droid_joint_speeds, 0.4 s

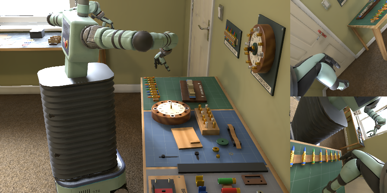R joints 72 88 -69 117 -77 66 80, 419 -245 137, 26 -1 -97, -35 93 -11, 61, tips 13 -11 103, 13 89 104, 5 37 62. L joints -41 70 60 134 116 -80 21, 300 420 201, 0 1 -100, -94 34 0, 26, tips 13 -12 104, 13 -66 105, 5 -36 62. Torso joints 222. Base. Camera -285 -1783 753, 33 84 -42, 93 -37 -1

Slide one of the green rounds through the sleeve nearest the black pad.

[-0.29, 0.05, 0.12, -0.06, 0.25, -0.09, 1.12, 0.25, 0.000, 0.000, 0.000, 0.000, 0.000, 0.000, 0.000, 0.000, 0.000, 0.01, -0.01, -0.04, 0.00, -0.04, 0.02, -0.01, 0.67, 0.000, 0.000, 0.000, 0.000, 0.000, 0.000, 0.000, 0.000, 0.000, 0.009, 0.000, 0.000, 0.000]
